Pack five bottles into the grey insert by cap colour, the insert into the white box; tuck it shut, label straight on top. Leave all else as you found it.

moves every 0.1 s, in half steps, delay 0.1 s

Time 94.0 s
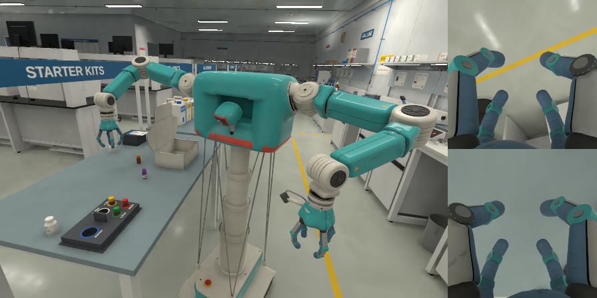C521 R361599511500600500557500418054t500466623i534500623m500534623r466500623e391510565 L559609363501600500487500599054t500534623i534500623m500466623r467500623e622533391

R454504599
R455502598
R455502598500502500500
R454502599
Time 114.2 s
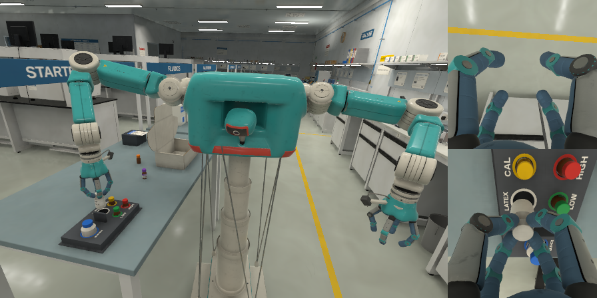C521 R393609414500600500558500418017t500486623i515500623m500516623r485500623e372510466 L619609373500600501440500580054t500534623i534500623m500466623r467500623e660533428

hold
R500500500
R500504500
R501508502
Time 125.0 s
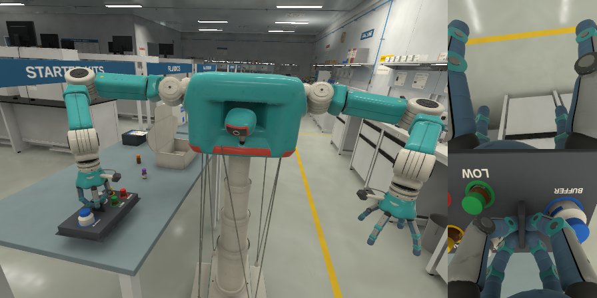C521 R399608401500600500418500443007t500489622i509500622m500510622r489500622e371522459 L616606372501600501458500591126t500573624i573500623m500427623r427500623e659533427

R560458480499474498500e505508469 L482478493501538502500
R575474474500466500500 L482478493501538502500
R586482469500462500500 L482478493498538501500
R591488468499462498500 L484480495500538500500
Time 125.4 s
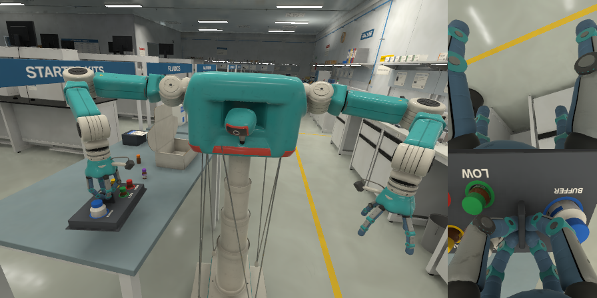C521 R412599396500600499429500430007t500489622i509500622m500510622r489500622e372523453 L612601370500600501486499599126t500573624i573500623m500427623r427500623e658532424

R595488467499464498500 L484478495500538500500
R597486466499464498500 L485478494500538500500
R594486465499464498500 L484480495500538500500
R595488467499462498500 L482480493500538500500
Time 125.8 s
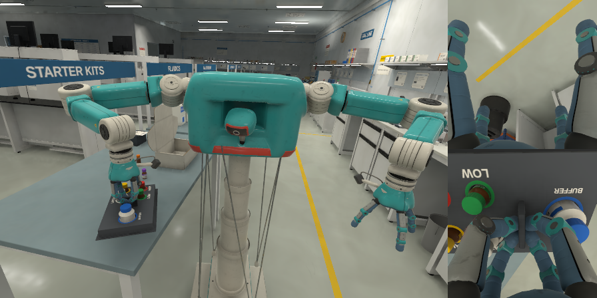C521 R432597389501600499451500413007t500489622i509500622m500510622r489500622e377535437 L609597369501600500515499599126t500573624i573500623m500427623r427500623e657531422

R593488468499464498500 L484480495500538500500
R595486467499464498500 L484478495500538500500
R595486467497464500500 L484478495501538502500
R595486467497464500500e572510426 L484478495501538502500
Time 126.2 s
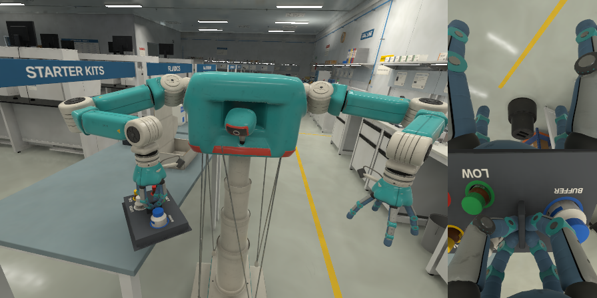C521 R453595381503600499476500403007t500489622i509500622m500510622r489500622e390542419 L605593367501600500543499590126t500573624i573500623m500427623r427500623e655531419

R595486467499464498500e576504431 L484478495500538500500
R595486467499462498500e578500437 L482478496500538500500
R593486468499464498500e581500445 L484478495500536500500
R595486467498464497500e585496450 L484478495498538501500
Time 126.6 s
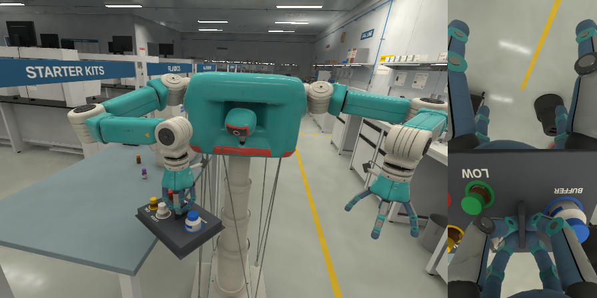C521 R473593373504600499504499400007t500489622i509500622m500510622r489500622e406544404 L601589366501600501567499574126t500573624i573500623m500427623r427500623e653530416

R593486468496464498500 L484480495500538500500
R593486468497464500500 L482480496500538500500
R595486467499464498500i467500472m500468471r534500472 L482478496500538500500
R595486467499464498500 L484478495500538500500
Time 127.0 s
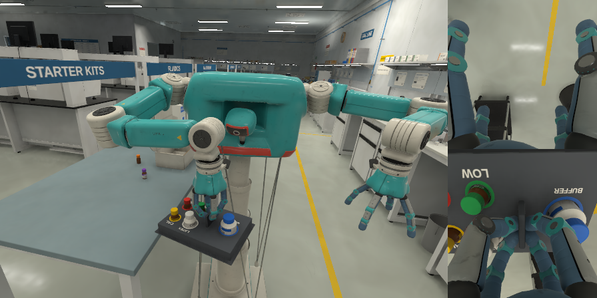C521 R494591366505600499531497405007t500489622i509500622m500510622r489500622e425543394 L597585364501600500585499552126t500573624i573500623m500427623r427500623e651529413

R595486467496464498500 L484478495501538502500
R591486468496464498500 L484478495501536502500
R586488471499466498500 L482478496500536500500
R568488477499474498500 L483478498500538500500e492486489
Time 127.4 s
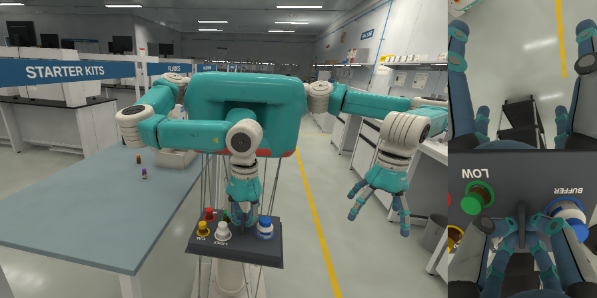C521 R515590358506600499555496417007t500489622i509500622m500510622r489500622e446540390 L594581362500600500597500526126t500573624i573500623m500427623r427500623e649528410

R545490487497484500500 L482478496498538501500e488490487
R522492493497492500500 L484478495500538500500e488496487
L482478496500538500500e486492485
R501498502500498500500 L482480496500538500500e488494487
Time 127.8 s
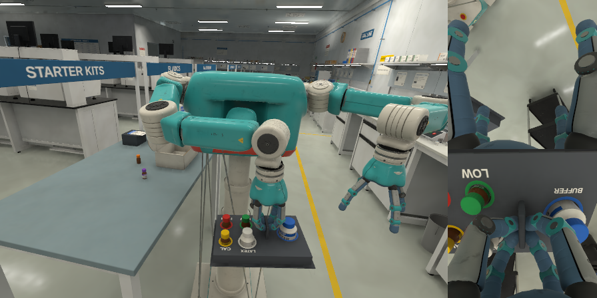C521 R526588354507600500566495425007t500489622i509500622m500510622r489500622e459537390 L590577361500600500600500497126t500573624i573500623m500427623r427500623e646526407

L484478495500538500500
L484476495498538501500
L482478496498538501500
L482478496500536500500
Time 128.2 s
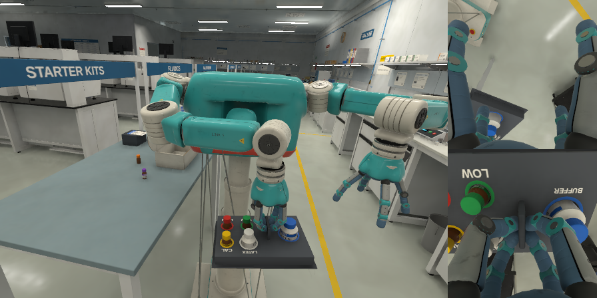C521 R526589354507600500567495426007t500489622i509500622m500510622r489500622e459537390 L586573360500600500595500469126t500573624i573500623m500427623r427500623e644525404

L484478495500536500500
L485480496500534500500
L489486498500526500500
L493490500500516500500
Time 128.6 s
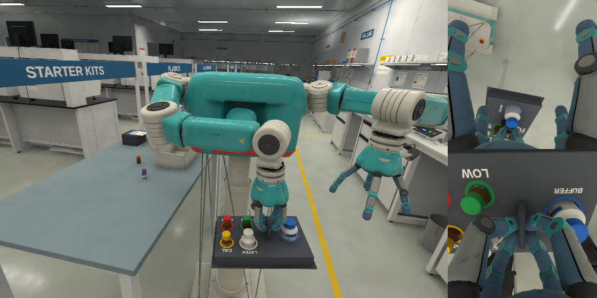C521 R526589354507600500567495426007t500489622i509500622m500510622r489500622e459537390 L583569358500600500583500444126t500573624i573500623m500427623r427500623e640524401

hold
hold
hold
hold
hold
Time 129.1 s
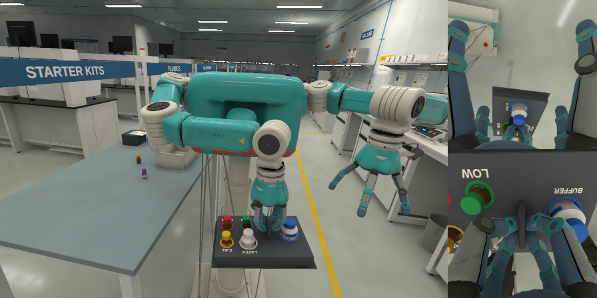C521 R526589354507600500567495426007t500489622i509500622m500510622r489500622e459537390 L582568358500600500579500439126t500573624i573500623m500427623r427500623e640524401

L501496504
hold
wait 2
B499500498
B494500491
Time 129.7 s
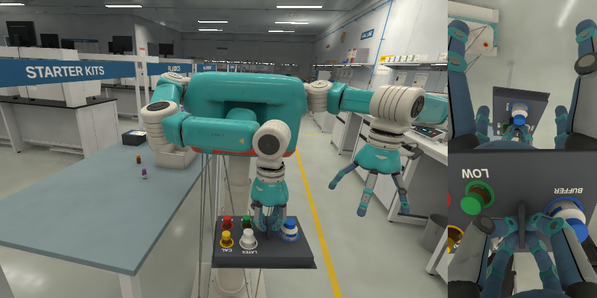C521 R526589354507600500567495426007t500489622i509500622m500510622r489500622e459537390 L582568358500600500579500439126t500573624i573500623m500427623r427500623e640524401

B488500480
R498494507t500521485i467500473m499467470 B482500469
L498496507 B476499460
R498494504 B471499449
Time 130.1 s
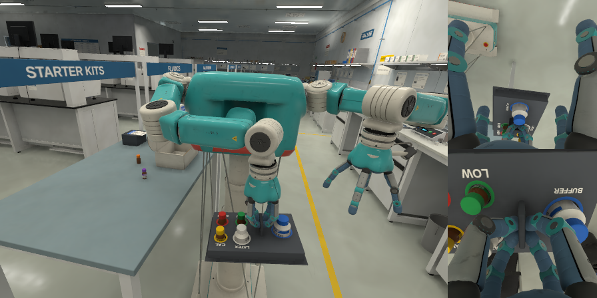C521 R521589359507600500564495423007t500489622i509500622m500510622r489500622e456537397 L578568360500600500576500435126t500573624i573500623m500427623r427500623e638524400

L500496503 B466498437
R498494501 L498496501 B462498426
R500496503 B458497413
R498496504500502500500 B455497404
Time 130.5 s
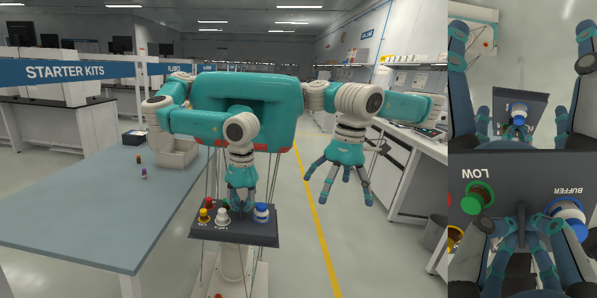C521 R510589373507600499554495416007t500489622i509500623m500510622r489500623e450537420 L566568367500600500567500426126t500573624i573500623m500427623r427500623e630524400

L498498501 B452495398
B451494394
B451493393
B452491394
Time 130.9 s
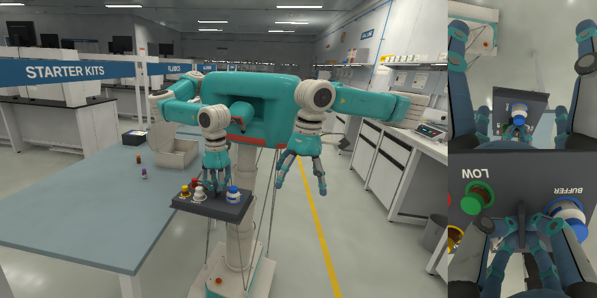C521 R493589398507600497533495406007t500489622i509500623m500510622r489500622e445537456 L546568380500600500550500413126t500573624i573500623m500427623r427500623e616524397

R500496500 L500498500 B454489396
B457487398
B460485403
B464484409
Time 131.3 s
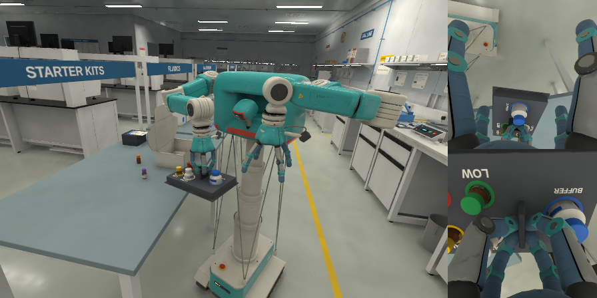C521 R482588426506600496511495401007t500489622i509500623m500510622r489500623e447537493 L529568396500600500529500404126t500573624i573500623m500427623r427500623e601524397

R502496499501500502500 B468482415
L502498499 B473481423
B478479431
Rm499467470 L502498499 B484478442
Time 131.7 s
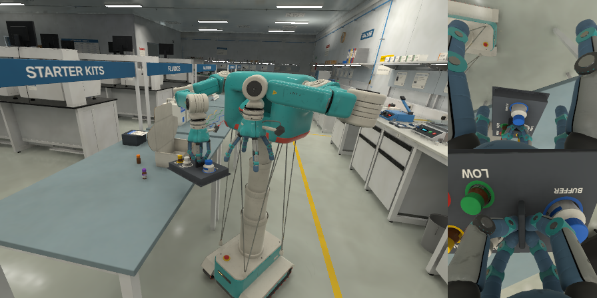C521 R477588447505600495494495400007t500489622i509500623m500510622r489500622e454537519 L519568410500600500513500401126t500573624i573500623m500427623r427500623e590524398

R499498496m499467470 B489477451
Rm499467470 B495476461
R500496500m499467469 B499475471
Rm499467469 B501474477
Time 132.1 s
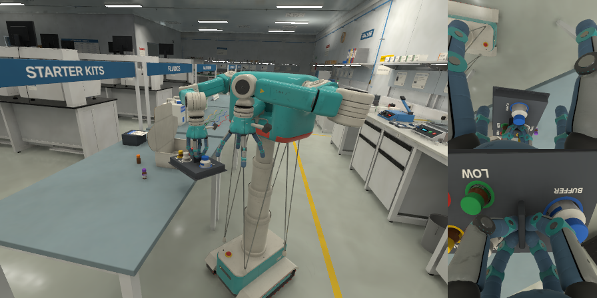C521 R473588457504600495485495401007t500489622i509500623m500510622r489500623e458537530 L512568416500600500503500400126t500573624i573500623m500427623r427500623e581524398

Rm499467470 L502498499 B501473476
Rm499467469 B501472469
Rm499467469 B501470461
Rm499467469 B501469452
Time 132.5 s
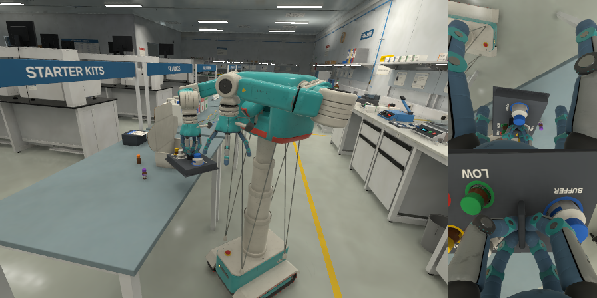C521 R466589464504600495476496403007t500489622i509500623m500510622r489500623e458537539 L501568419500600500494500400126t500573624i573500623m500427623r427500623e569524395

Rm499467469 B501467446
Rm499467469 B501466437
R500496503m499467469 L500498503 B501463437
Rm499467469 B501461437
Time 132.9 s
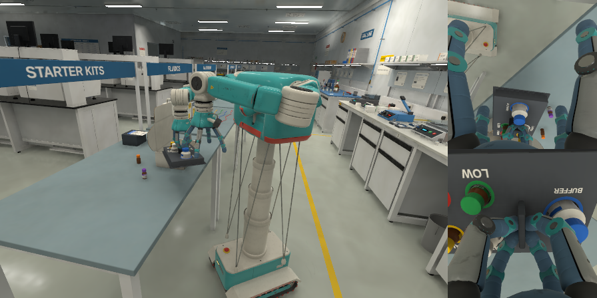C521 R454589481502600494458496409007t500489622i509500623m500510622r489500623e460537556 L479568430500600500475500403126t500573624i573500623m500427623r427500623e541524394

Rm499467469 L498498501 B501458439
Rm499467469 B501455443
Rm499467469 B501452445
Rm498467469 B500449450
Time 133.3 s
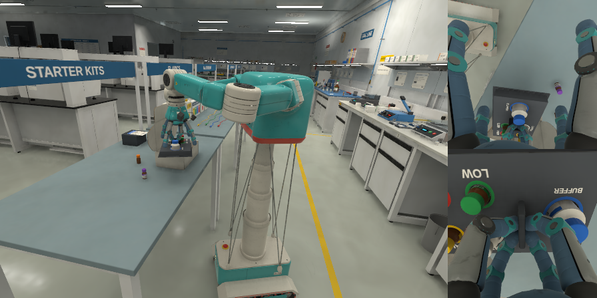C521 R442589505501600494437496422007t500489622i509500623m500510622r489500623e466537576 L454568450500600500452500412126t500573624i573500623m500427623r427500623e506524399

Rm498467469 B500446455
Rm498467469 B500444461
Rm498467469 B499441469
Ri468500473m498467469 L502498499 B498439478
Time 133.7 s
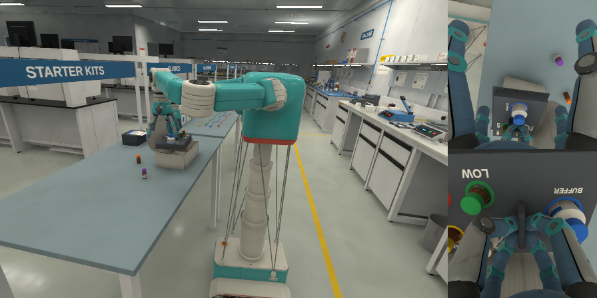C521 R436588526500600493423496437007t500489622i509500623m500510622r489500623e474537591 L437568470500600500435500424126t500573624i573500623m500427623r427500623e477524410

Rm498467469r533500473 B498437488
R503494498m498467469 B497435498
R503494498500498500500m498467469 B497434509
Rt499521485m498467469
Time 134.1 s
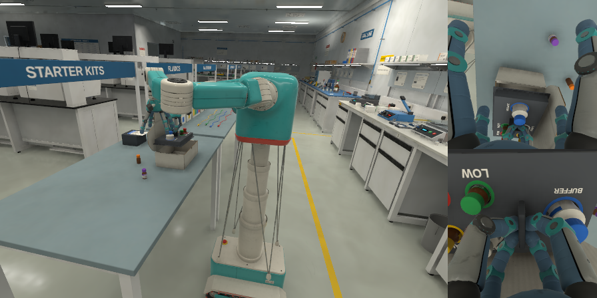C521 R433589537499600493417496444007t500489622i509500622m500509622r489500623e478537597 L430568480500600500429500430126t500573624i573500623m500427623r427500623e465524417

R504494499t499521485m498467469r534500472
Rt499521485m498467469
Rt499521485m498467469
Rt499521485m498467469r533500473
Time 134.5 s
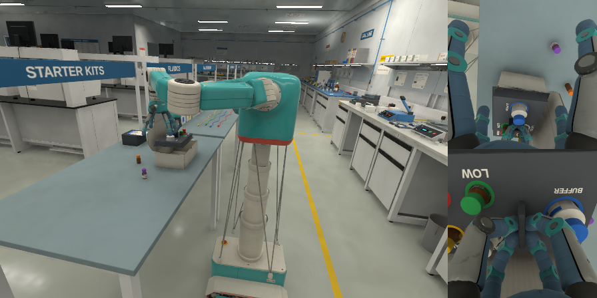C521 R435588533499600493419496441007t500489622i509500622m500510622r489500623e477537595 L433568477500600500431500428126t500573624i573500623m500427623r427500623e469524414

Rt499521485m498467469
Rt499521485m498467468
Rt499521485m498467468r534500472 L506496495
Rt499521485m498467468
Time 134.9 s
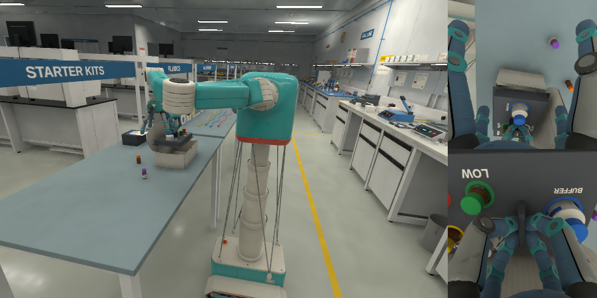C521 R434589534500600493419496441007t500489622i509500622m500509622r489500622e476537596 L431568478500600500431500428126t500573624i573500623m500427623r427500623e468524415

Rt499521485m498467468
R498498504t499521485m498467468 L498498504 B497500504
Rt499521485m498467468 B485498519
Rt499521485m498467468 B473499514
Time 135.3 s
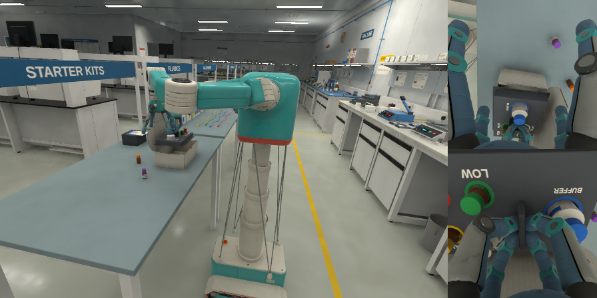C521 R435589534500600493419495441007t500489622i509500622m500509622r489500623e477537596 L432568478500600499430500428126t500573624i573500623m500427623r427500623e468524415

Rt499521485m498467468 B471499510
Rt499521485m498467469r533500473 B482503483
Rt499521485m498467468
Rt499521485m498467468
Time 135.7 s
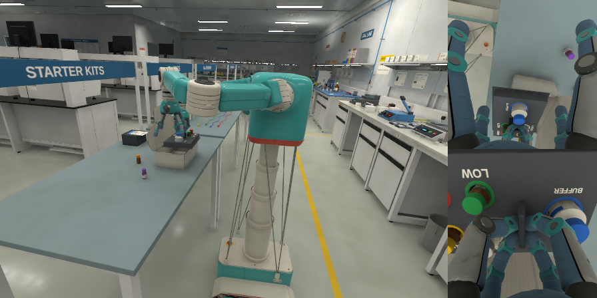C521 R448587529498600494421495439007t500489622i509500622m500509622r489500623e485537593 L447566473499600500433499426126t500573624i573500623m500427623r427500623e481524412

Rt499521485m498467468
Rt499521485m498467468
Rt499521485m498467468
Rt499521485m498467468
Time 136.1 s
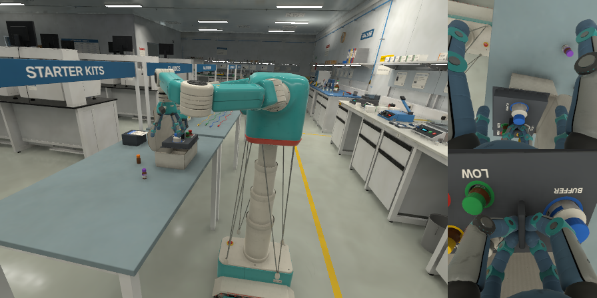C521 R445589531500600493420496440007t500489622i509500622m500509622r489500623e486537594 L443568474500600500432500427126t500573624i573500623m500427623r427500623e481524413

Rt499521485m498467468
Rt499521485m498467468
Rt499521485m498467468
Rt499521485m498467468 B500500500
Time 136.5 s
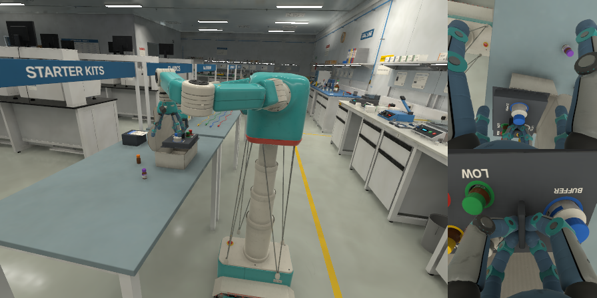C521 R444589531500600493420496440007t500489622i509500622m500509622r489500623e486537594 L443568474501600500432500427126t500573624i573500623m500427623r427500623e481524413

R502498506t499521485m498467468 L502498506
R499504518500502500500t499521485m498467468 L498500517
R503506535t499521485m498467468 L499496536500502500500
R511508549501504502500t499521485m498467468 L503492550501504502500
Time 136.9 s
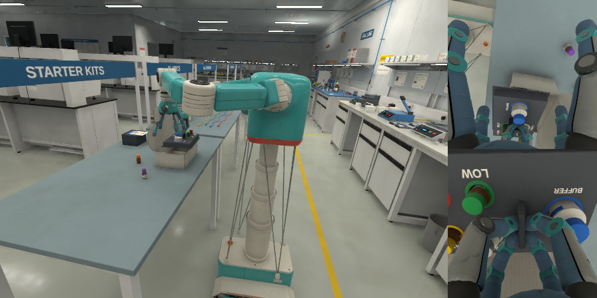C521 R445589532500600493420496440007t500489622i509500622m500509622r489500623e486538595 L443568476500600500432500427126t500573624i573500623m500427623r427500623e480524414

R512508546t499521485i468499474m498467468 L505494546500504503500
R507506532500502500500t499521485m498467468 L502496533
R505500516t499521485m498467468 L502498516500502500500
Rt499521485m498467468 L502498503
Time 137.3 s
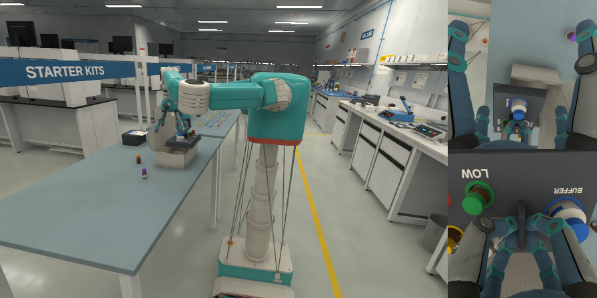C521 R446592541499600493419495442007t500489622i509500623m500509622r489500623e487540604 L443567485499600500430499428126t500573624i573500623m500427623r427500623e476525421

Rt499521485m498467468
Rt499521485m498467468 L503496500
Rt499521485m498467468
Rt499521485m498467468
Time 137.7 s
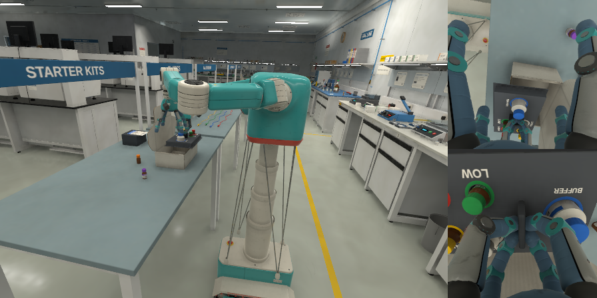C521 R446592542499600493419495442007t500489622i509500623m500509622r489500623e487541605 L443567486500600500430500429126t500573624i573500623m500427623r427500623e475525421

R498496501t499521485m498467468
R490498503498502501500t499521485m498467468
R478502504t499521485m498467468
R466508508497504500500t499521485m498467468
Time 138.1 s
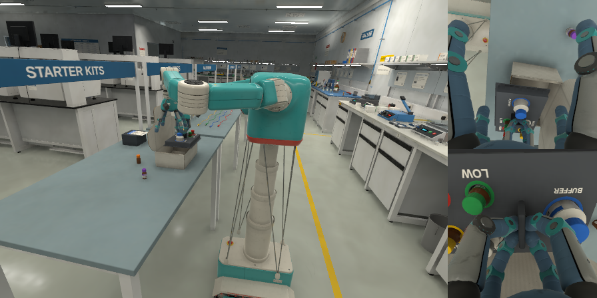C521 R444592542499600493418495442007t500489622i509500623m500509622r489500623e487541605 L443567486500600500430500429126t500573624i573500623m500427623r427500623e475525421

R460510510496504501500t499521485m498467468
R467512509t499521485m498467468
R479516505498502501500t499521485m498467468
R491520504t499521485i468499474m498467468
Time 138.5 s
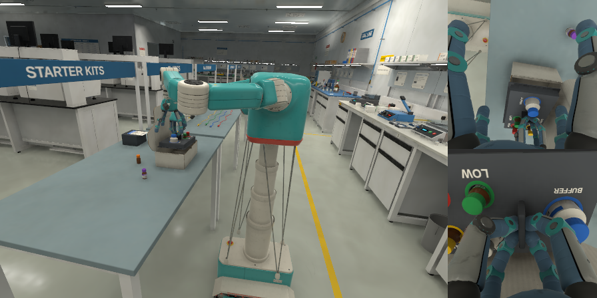C521 R437596544499600490417493444007t500489622i509500623m500509622r489500623e487541602 L443567486500600500430500429126t500573624i573500623m500427623r427500623e475525421

R499518506t499521485i468499474m498467468
R504512509t499521485i468499474m498467467
R506508511t499520485i468499474m498466467
R503512508503500500500t499520486m498466468
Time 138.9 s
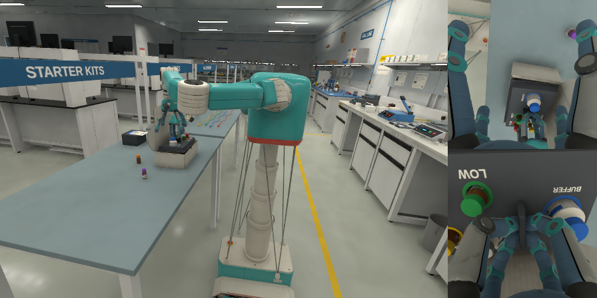C521 R436600546499600490417493445006t500490621i509500622m500510622r489500623e487544602 L443567486500600500430500429126t500573624i573500623m500427623r427500623e475525421

R502518503504500499500t499520486m498466467
R502520499t499520486m498466467
R502518499503500500500t499520486m498466467
R503510498t499520486m497466467
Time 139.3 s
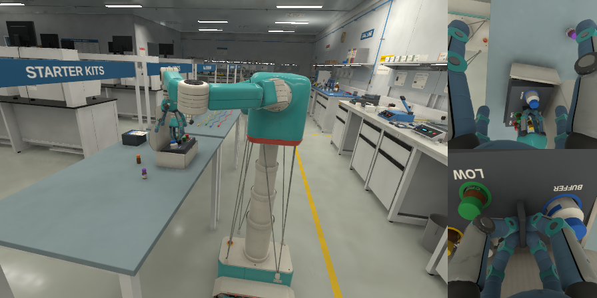C521 R436604546500600493417496445006t500490621i509500622m500510622r489500623e487545601 L443567486500600500430500429126t500573624i573500623m500427623r427500623e475525421

Rt499519486m498466467r533500472
Rt499519487m497466467
Rt499519487m497466467
R502496499t499519487m497466467
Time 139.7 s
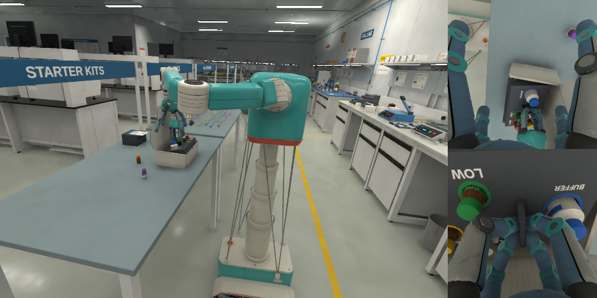C521 R436605546500600494417497444006t500490621i509500622m500510622r489500623e488546600 L443567486500600500430500429126t500573624i573500623m500427623r427500623e475525421

R502490499t499519487m497466467
R500482500t499519487m497466467
R497480500t499519488m497466467
R496482501t499519487m497466467
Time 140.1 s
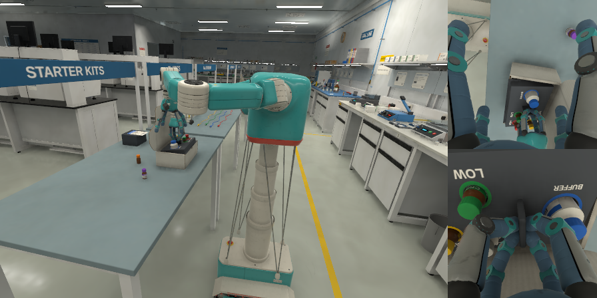C521 R436604546500600494417496444006t500490621i509500622m500510622r489500623e487545600 L443567486500600500430500429126t500573624i573500623m500427623r427500623e475525421

Rt499520487m497466467
Rt499520487i469500475m497466467
Rt499520487m497466467
Rt499520487m497466467
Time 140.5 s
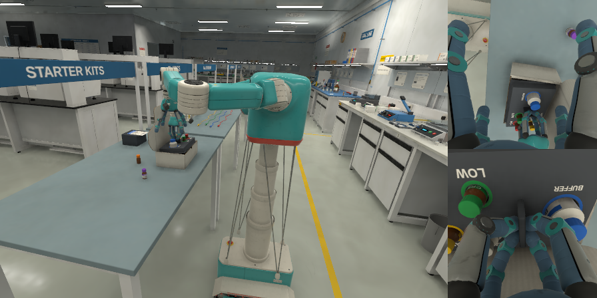C521 R435602546499600494417496445007t500490622i509500622m500510622r489500623e487544600 L443567486500600500430500429126t500573624i573500623m500427623r427500623e475525421

Rt499520487m497466467
R498496501t499520487m497466467
R494498502t499520487m497466467
R494504499t499520487m497466467
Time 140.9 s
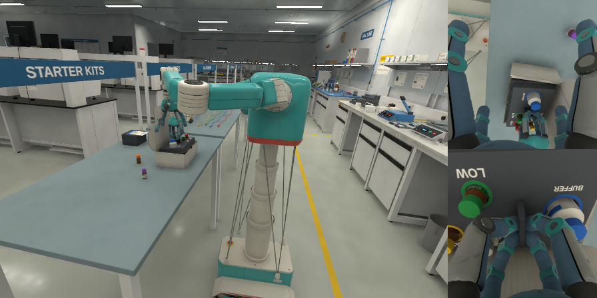C521 R435602547499600494417496445007t500489622i509500623m500510622r489500623e487544600 L443567486500600500430500429126t500573624i573500623m500427623r427500623e475525421

R499510498501500502500t499520486m497466467
R503514498502500503500t499520486m497466467
R504512499t499520486m497466467
R503506500t499520486m497466467
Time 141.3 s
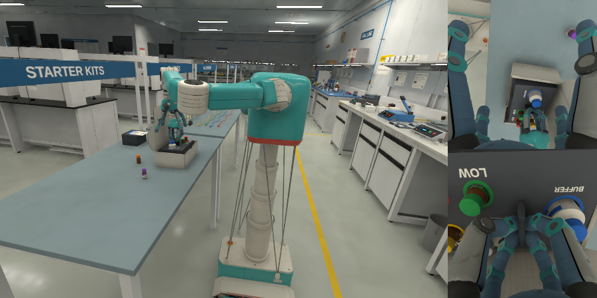C521 R434606546498600494417495444007t500489622i509500623m500509622r489500623e487545599 L443567486500600500430500429126t500573624i573500623m500427623r427500623e475525421

R503498500t499520486m497466467
Rt499520486m497466467
Rt499520486m497466467
Rt499520486m497466467
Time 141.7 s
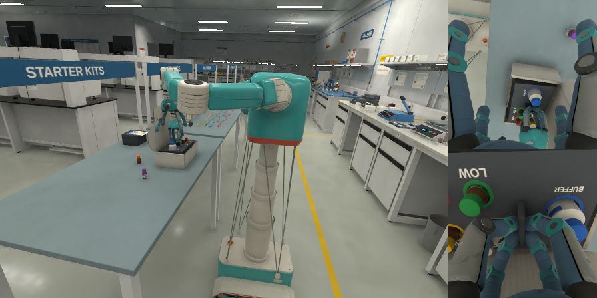C521 R434606547498600494417495444007t500489622i509500623m500510622r489500623e488546599 L443567486500600500430500429126t500573624i573500623m500427623r427500623e475525421

Rt499520486m497466467
R502500499501500502500t499520486m497466466r534500471
R503510498502500503500t499520486m497466466
R508522497505500506500t499520486m497466466
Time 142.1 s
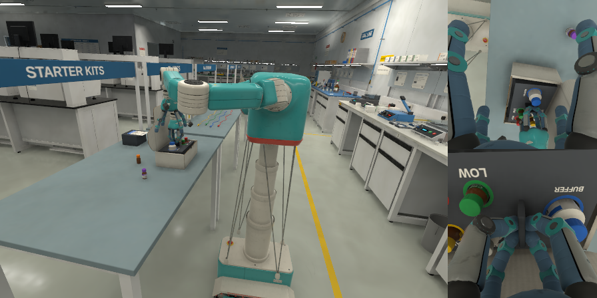C521 R434607546497600495417495444007t500489622i509500623m500510622r489500623e488546599 L443567486500600500430500429126t500573624i573500623m500427623r427500623e475525421

R508530497504500509500t499520486m497466466e504512502
R508532497504500509500t499520486m497466467e504512502
R506530498504500509500t499520486m497466467e504514499
R506524498t499520486m497466466e503514498
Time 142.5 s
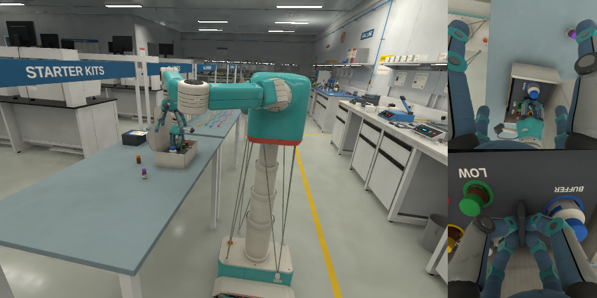C521 R435615546491600498417492444007t500489622i509500623m500510622r489500623e489549599 L443567486500600500430500429126t500573624i573500623m500427623r427500623e475525421

R504516499502502503500t499520486m497466466
R503512500t499520486m497466466
R502510499503500500500t499520486m497466466
R502506499t499520486m497466466
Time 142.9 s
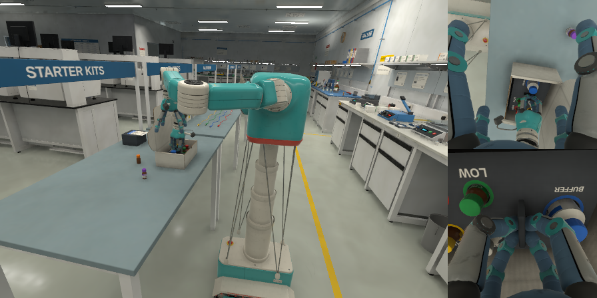C521 R436619546489599499417491445007t500489622i509500622m500510622r489500623e489551599 L443567486500600500430500429126t500573624i573500623m500427623r427500623e475525421

Rt499520486m497466466
R503496500t499520486m497466466
Rt499520486i469500476m497466466
Rt499520486m497466466
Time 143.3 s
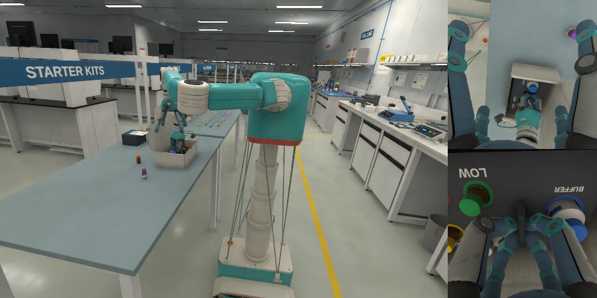C521 R436620546489599500417491444007t500489622i509500623m500510622r489500623e489552597 L443567486500600500430500429126t500573624i573500623m500427623r427500623e475525421

Rt499520486m497466466
Rt499520486m497466466
R503500500t499520486m497466466
R503502500t499520486m497466466
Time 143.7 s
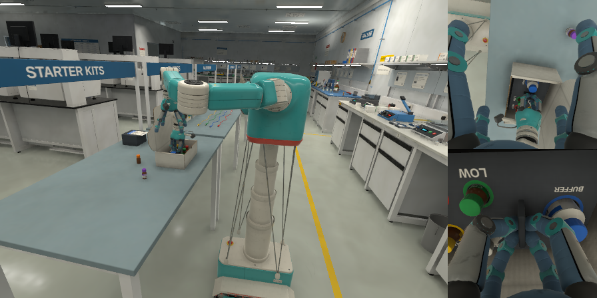C521 R436620546489599500417491444007t500489622i509500623m500510622r489500623e490552598 L443567486500600500430500429126t500573624i573500623m500427623r427500623e475525421

R502504499t499520486m497466466
R502504499t499520486m497466466
R503496500t499520486m497466466
Rt499520486m497466466
